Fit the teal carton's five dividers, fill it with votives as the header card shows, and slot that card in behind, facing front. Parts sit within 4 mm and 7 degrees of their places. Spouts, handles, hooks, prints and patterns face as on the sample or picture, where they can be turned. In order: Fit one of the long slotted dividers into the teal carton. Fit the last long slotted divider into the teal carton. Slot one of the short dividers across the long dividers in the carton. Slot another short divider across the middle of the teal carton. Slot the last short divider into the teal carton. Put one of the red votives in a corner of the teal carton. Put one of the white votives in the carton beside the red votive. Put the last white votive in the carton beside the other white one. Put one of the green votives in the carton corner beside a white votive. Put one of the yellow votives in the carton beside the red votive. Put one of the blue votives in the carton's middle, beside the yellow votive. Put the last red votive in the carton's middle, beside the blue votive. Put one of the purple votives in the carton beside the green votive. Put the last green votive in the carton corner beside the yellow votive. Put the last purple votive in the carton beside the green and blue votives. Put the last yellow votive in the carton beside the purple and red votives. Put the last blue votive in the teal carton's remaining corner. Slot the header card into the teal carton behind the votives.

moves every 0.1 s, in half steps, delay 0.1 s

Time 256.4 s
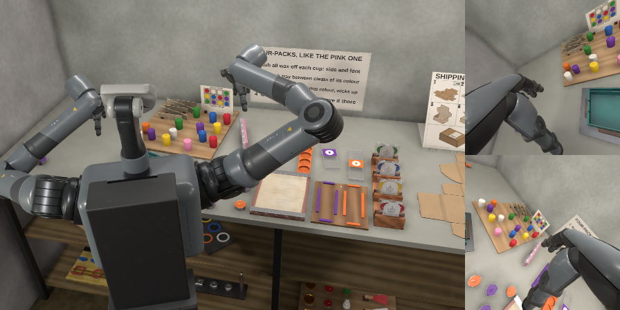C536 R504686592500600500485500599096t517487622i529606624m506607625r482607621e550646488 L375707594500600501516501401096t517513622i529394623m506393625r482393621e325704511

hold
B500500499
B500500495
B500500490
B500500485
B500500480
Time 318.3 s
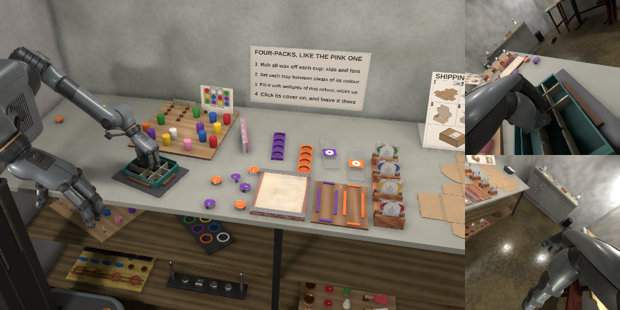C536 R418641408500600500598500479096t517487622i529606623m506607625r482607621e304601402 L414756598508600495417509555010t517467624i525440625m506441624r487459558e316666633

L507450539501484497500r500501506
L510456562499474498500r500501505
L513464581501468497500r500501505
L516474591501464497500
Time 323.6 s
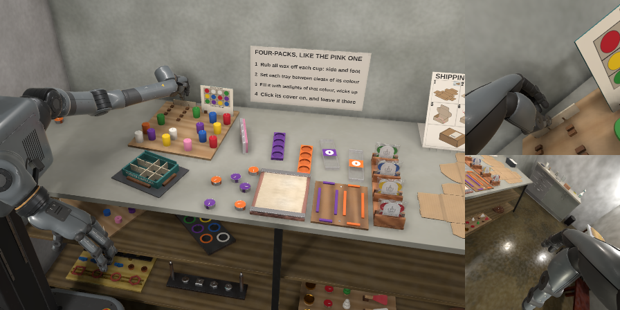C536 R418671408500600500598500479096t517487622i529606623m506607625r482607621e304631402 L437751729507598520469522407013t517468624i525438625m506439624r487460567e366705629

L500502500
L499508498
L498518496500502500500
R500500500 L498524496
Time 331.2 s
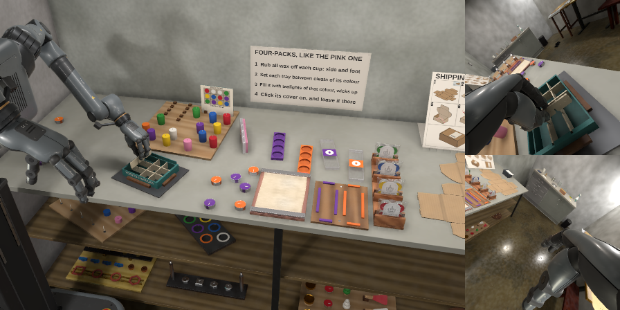C536 R418626408500600500598500479096t517487622i529606623m506607625r482607621e304586401 L405750604513599493417515554000t517460623i524446624m506446624r486457557e322642638

L500500500
hold
hold
L501504497501500502500
L502508495503500505500
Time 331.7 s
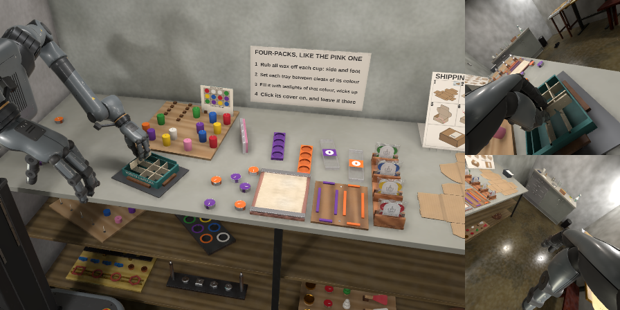C536 R418626408500600500598500479096t517487622i529606623m506607625r482607621e304586401 L405751604513599492417515554000t517460623i524446624m506446624r486457557e322642638

L500510496
L499510498
L499510498
L500510500
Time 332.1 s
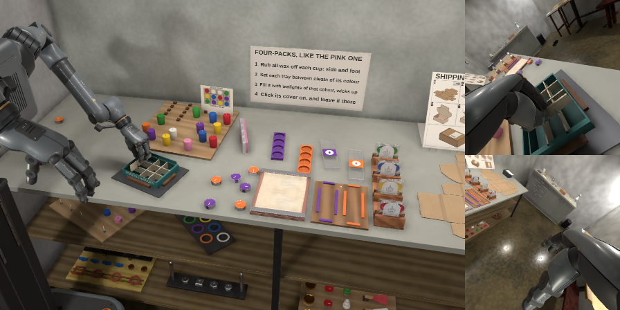C536 R418626408500600500598500479096t517487622i529606623m506607625r482607621e304586401 L405753603510599494417512555000t517460623i524446624m506446624r486457557e322644637

L500512500
L500508500
L500504500
hold
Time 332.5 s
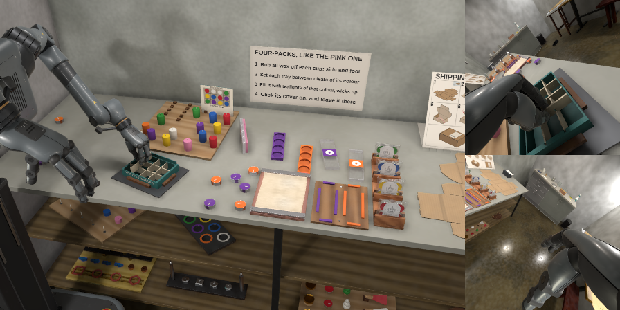C536 R418626408500600500598500479096t517487622i529606623m506607625r482607621e304586401 L405755603510599493417512554000t517460623i524446624m506446624r486457557e323646637

hold
L500500500502500499500
L500502500
L500506500502500499500
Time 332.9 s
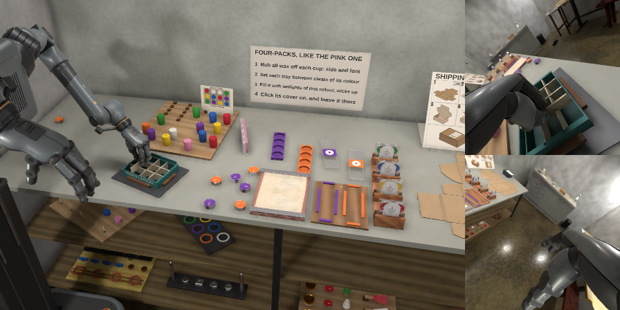C536 R418626408500600500598500479096t517487622i529606623m506607625r482607621e304586401 L405755603511599494417512554000t517460623i524446624m506446624r486457557e322646637

L500512500
L498516501
L500516500
L500516500
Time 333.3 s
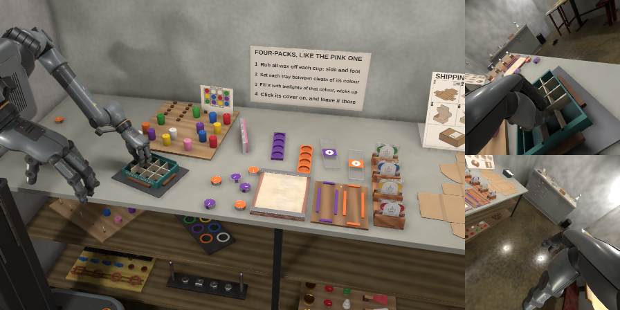C536 R418626408500600500598500479096t517487622i529606623m506607625r482607621e304586401 L405757603511599495417512555000t517460623i524446624m506446624r486457557e322648636

L500514500
L500508500
hold
hold
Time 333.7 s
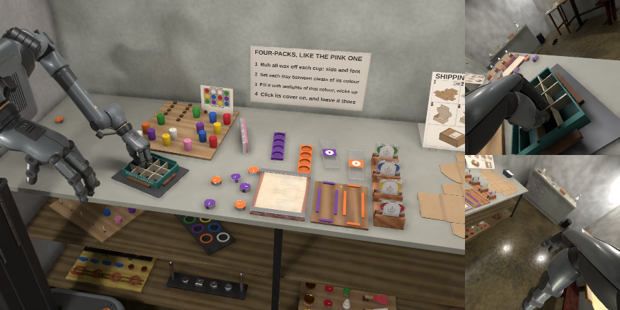C536 R418626408500600500598500479096t517487622i529606623m506607625r482607621e304586401 L405760603511599495417512555000t517460623i524446624m506446624r486457557e323650635

L500502500t501491497i500505498m500503498
L500504500t500501500i500501500m500501500
Li500499500m500499500
Lt500501500i500498500m500498500
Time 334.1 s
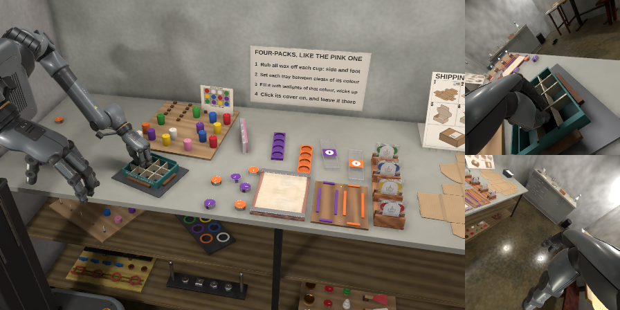C536 R418626408500600500598500479096t517487622i529606623m506607625r482607621e304586401 L405760603511599495417512555000t516462623i524446624m506446624r486457557e323650635

Lt500501500i500498500m500497500
L500498500t500502500i500497500m500497500
L500482500t500505500i500495500m500495500r500501504
L500466500r500502506
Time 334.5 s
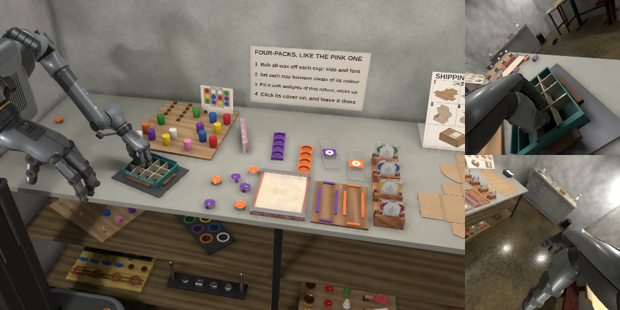C536 R418626408500600500598500479096t517487622i529606623m506607625r482607621e304586401 L405760603511599495417512554004t516464623i524443624m506442624r486457557e323651635

L500452500r500502507
L501448502r500501505
L501460502i500499500r500500504
L500474500
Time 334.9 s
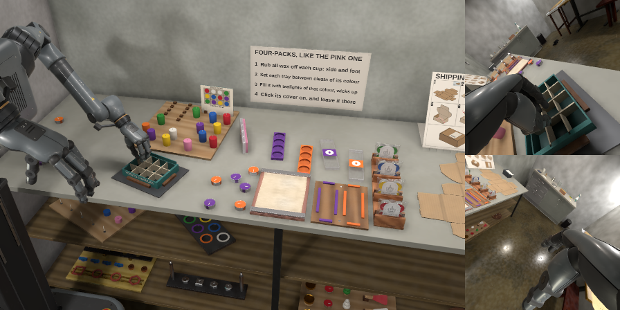C536 R418626408500600500598500479096t517487622i529606623m506607625r482607621e304586401 L405749603511599495417512555012t516467623i525439624m506439624r487460565e320642637

Lr500500502
L500496500
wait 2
Lm500500501
Lt500505501i500493502m500503498
Lt500519503i502479504m500513486
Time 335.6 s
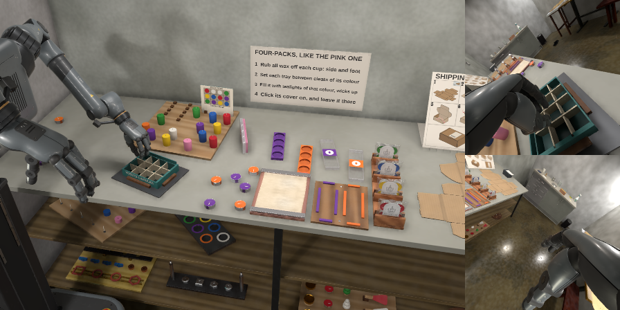C536 R418626408500600500598500479096t517487622i529606623m506607625r482607621e304586401 L405748603511599495417512555012t516467623i525438624m506439624r487460567e320641637

Lt500532501i503466501m500519467
Lt501537498i504465497m500513458
Lt501529496m500504467
Li501489497
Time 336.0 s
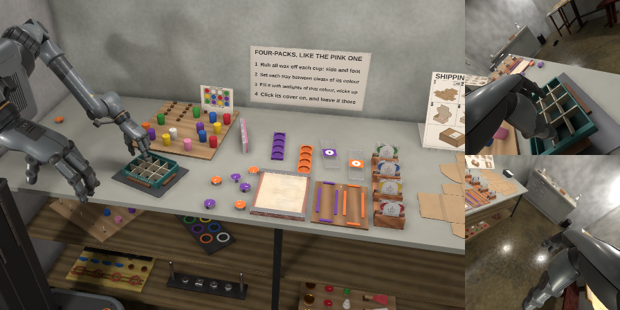C536 R418626408500600500598500479096t517487622i529606623m506607625r482607621e304586401 L405748603511599495417512555056t517502625i528401626m506458585r487460567e320641637

hold
hold
Lm500500499
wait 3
L513500507500496500500t499491502i499508502
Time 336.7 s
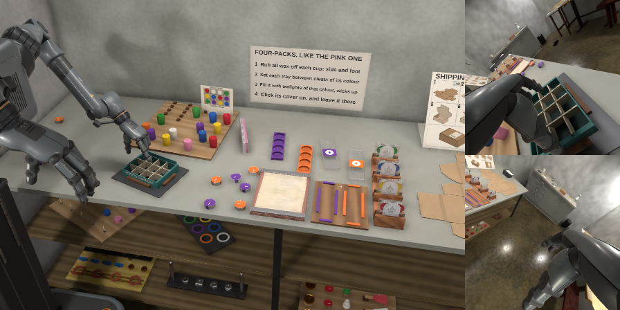C536 R418626408500600500598500479096t517487622i529606623m506607625r482607621e304586401 L405748603511599495417512555071t517513622i529395624m506456575r487460567e320641637

L528500515501490502500t500489502i499514502
L542498523499484503500t500486501i499515501
L553498528499480503500t500488500i499511500
L563496534500476504500t500490500i499509500
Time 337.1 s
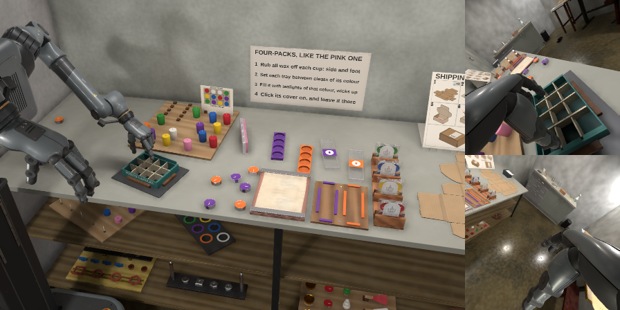C536 R418626408500600500598500479096t517487622i529606623m506607625r482607621e304586401 L410747606510599495413511549053t517502624i528408626m506456575r487460567e320644637

L570496538502474504500t500488500i499510500
L572496539502474504500t500488500i499510500
L575496539502472504500t500498500i500500499
L575496539502472504500t500493499i500506499m500500498r500500499
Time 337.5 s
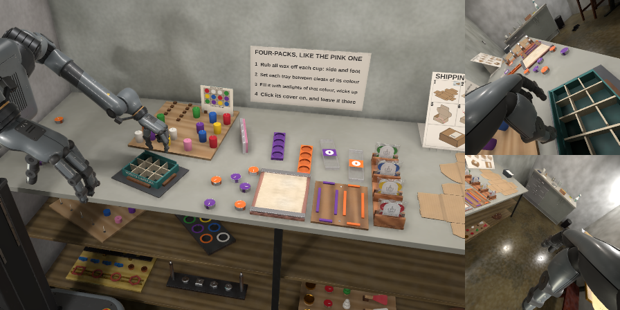C536 R418626408500600500598500479096t517487622i529606623m506607625r482607621e304586401 L427746615508600497405508529031t517486624i526421625m506456575r487460567e325656633

L575496539500472504500t499500500i500504500m500499500r500501500
L575496539500472504500t500498500m500500501r500500501
L575496539501472502500t500498500i500503500m500500501r500500501
L575496539502472504500t501490499i499509498m500500498r500499498
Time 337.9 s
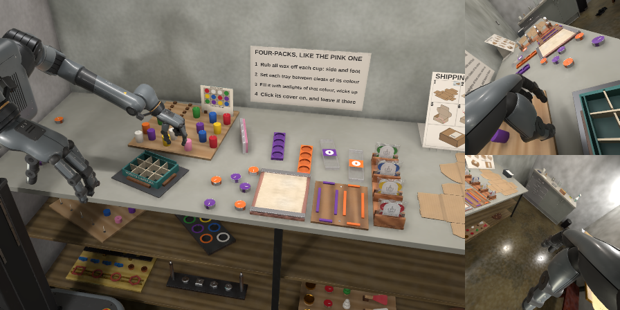C536 R418626408500600500598500479096t517487622i529606623m506607625r482607621e304586401 L441746623505600498401505511028t517485624i526425625m506456575r487460567e333664631

L573494540502472504500t500499500i500501500m500500499r500500499
L573496540502472504500t500501500i500497500m500500501
L572498539504472503500r500500501
L566500535504476503500m500500501
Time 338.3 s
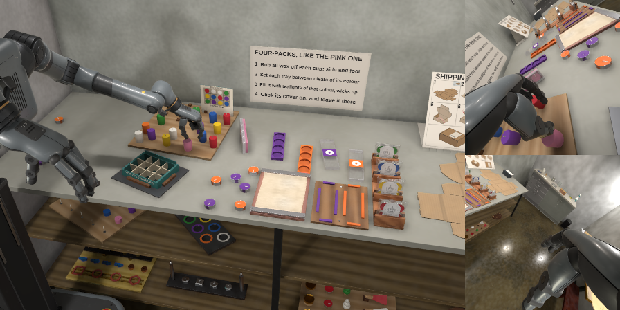C536 R418626408500600500598500479096t517487622i529606623m506607625r482607621e304586402 L459745633502600500401502487024t517482623i526426625m506456575r487460566e350673624

L557504531501478502500
L548506527501482502500
L538506521503486501500
L524508515503492501500
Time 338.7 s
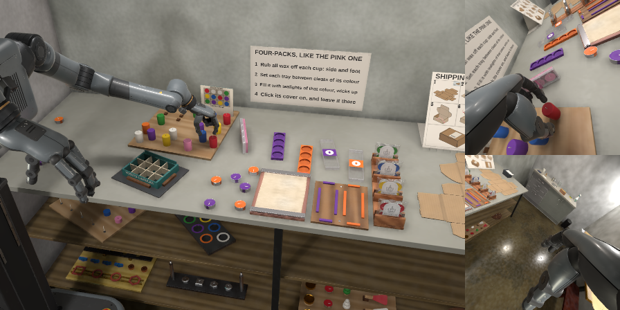C536 R418626408500600500598500479096t517487622i529606623m506607625r482607621e304586402 L470746639500600500404500473025t517482623i526425625m506456575r487459567e360675620

L513510507502496499500
L505506502
L501502502500498500500
hold
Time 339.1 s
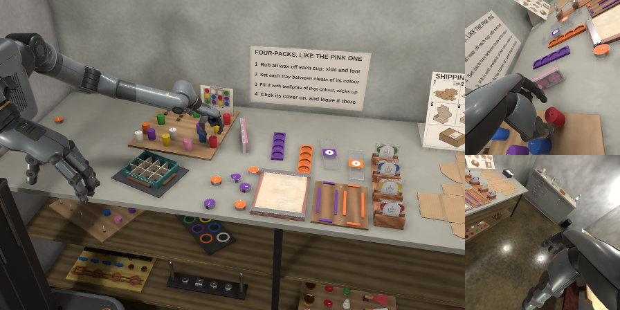C536 R418626408500600500598500479096t517487622i529606623m506607625r482607621e304586401 L473748641500600501405500469025t517482623i526425625m506456575r487459567e365676617

hold
L503510501
L505520504
L505524504
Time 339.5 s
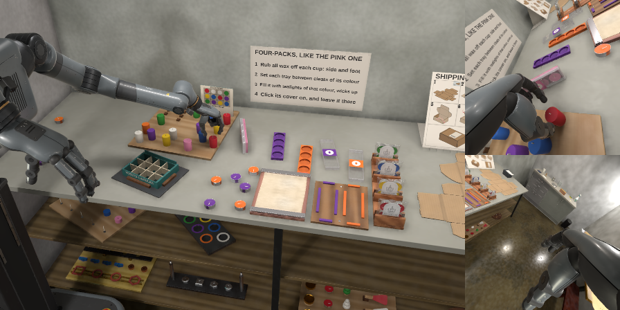C536 R418626408500600500598500479096t517487622i529606623m506607625r482607621e304586401 L473748641500600501405500468025t517482623i526425625m506456575r487459567e365676617

L503526501t500497500i500502500
L500522500t500495500i500504500
L500516500t500495500
Lt500496500i500504500
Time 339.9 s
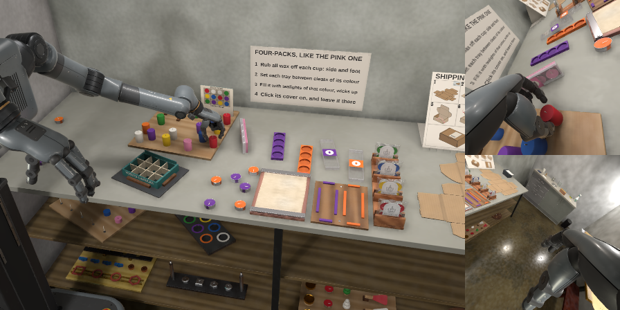C536 R418626408500600500598500479096t517487622i529606623m506607625r482607621e304586401 L474754642500600501405500468022t517480623i526427625m506456575r487459567e368677614

Lt500496500i500504500
Lt499500500
Lt500499500i500501500
Lt501494499i500505499m500500498r500500498
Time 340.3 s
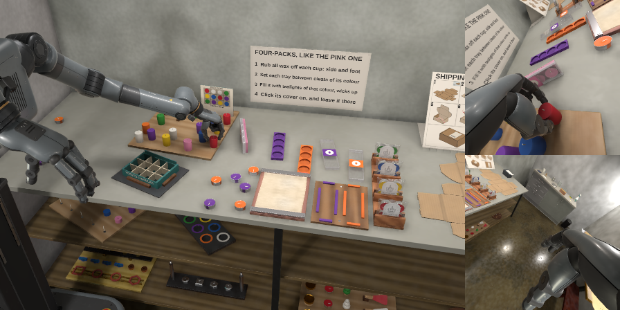C536 R418626408500600500598500479096t517487622i529606623m506607625r482607621e304586401 L474755642500600501405500468018t516478624i526430625m506456575r487459567e369677614

Lt501489498i499508498m500500497r500500497
Lm500500497
Lt501490498i499510498m500500497r500500497
L498498501t502490498m500500497r500500497
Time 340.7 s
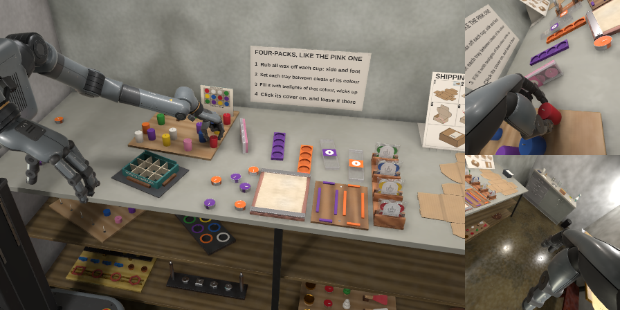C536 R418626408500600500598500479096t517487622i529606623m506607625r482607621e304586401 L474755642500600501405500468016t516476623i526430625m506456572r487459564e369677614

L497482499m500500497
L495460498m500500497r500500497
L480436492500502500500
L459424486500504500500m500500497r500499497
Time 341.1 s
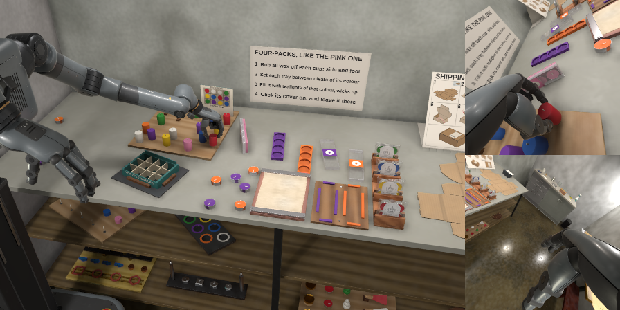C536 R418626408500600500598500479096t517487622i529606623m506607625r482607621e304586401 L473751642500600501405500468016t516476623i526431625m506456569r487459561e366677616

L431434476499506498500
L409456464499508498500t503490498m500500497r500499498
L397478459497510499500
L394494459498510501500
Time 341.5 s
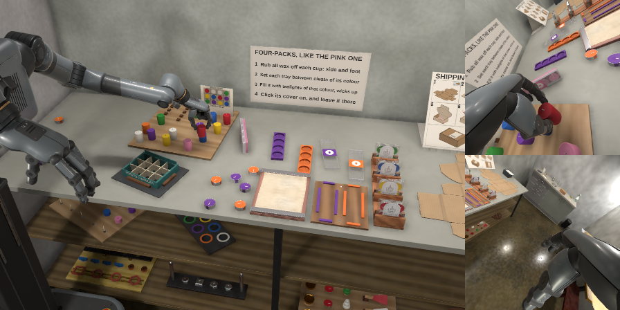C536 R418626408500600500598500479096t517487622i529606623m506607625r482607621e304586401 L457737635501600501404502473016t516476623i526431625m506456565r487458558e342673625

L394502459498508501500m500499498r500499499
L394504459497508499500
L393504459497510499500
L393504459499510498500
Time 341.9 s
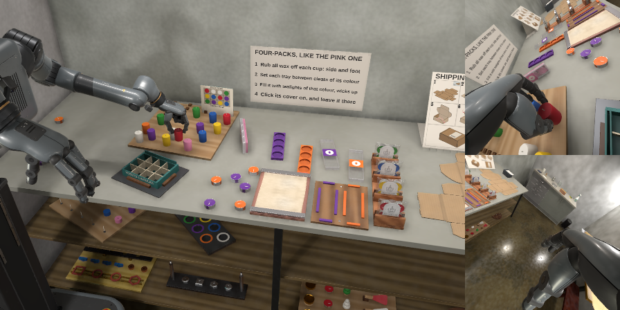C536 R418626408500600500598500479096t517487622i529606623m506607625r482607621e304586401 L438737628502600501402502479016t517476623i526431625m506455563r486457557e325670625

L395510460500508500500
L401514462498508501500
L420524468498508501500
L440532475498506501500
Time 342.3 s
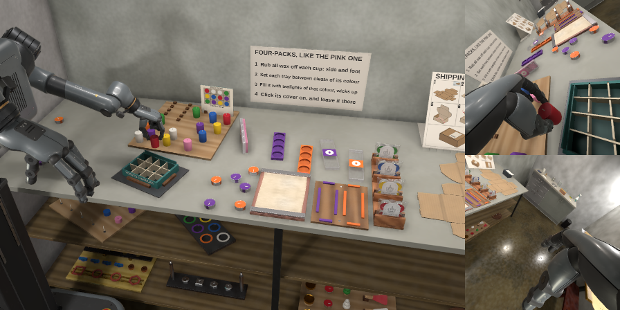C536 R418626408500600500598500479096t517487622i529606623m506607625r482607621e304586401 L415738619503600500401503486016t517476623i526431625m506455563r486457556e304665619

L465530485
L486524494
L496516497
hold
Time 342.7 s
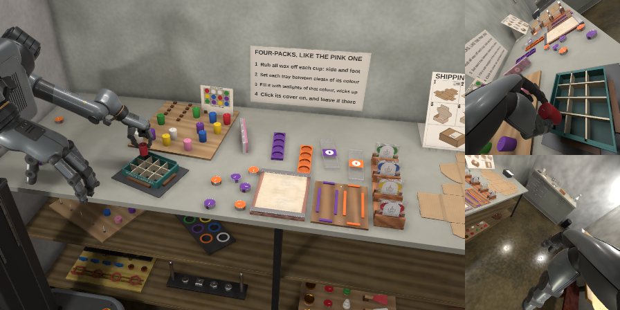C536 R418626408500600500598500479096t517487622i529606623m506607625r482607621e304586401 L406744616502600500401502488016t517476623i526431625m506455563r486457556e298665615

hold
hold
L499508507
L499518512499500503500
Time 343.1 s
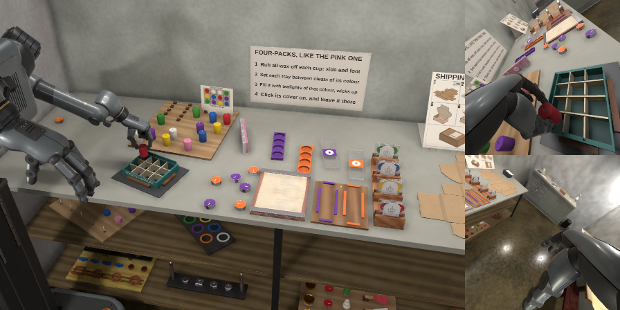C536 R418626408500600500598500479096t517487622i529606623m506607625r482607621e304586401 L406745615502600500401502488016t517476623i526431625m506455563r486457556e298665614

L500526509
L501528502501500502500
L499528498
L499524498
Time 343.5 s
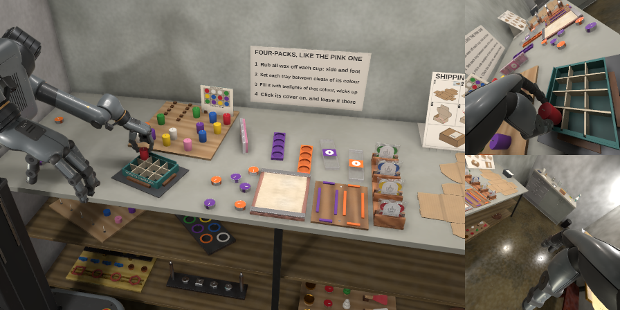C536 R418626408500600500598500479096t517487622i529606623m506607625r482607621e304586401 L406751617501600500401500488016t517476623i526431625m506455563r486457556e300667615

L500520500
L500516500
L500508500
hold
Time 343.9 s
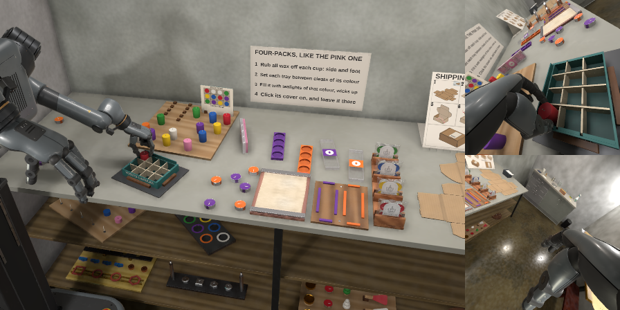C536 R418626408500600500598500479096t517487622i529606623m506607625r482607621e304586401 L406755617501600500401501488016t517476623i526431625m506455563r486457556e301670613

hold
L500502500t501493499i499508498
Lt501498500i500503500
Lt500501500i500499500
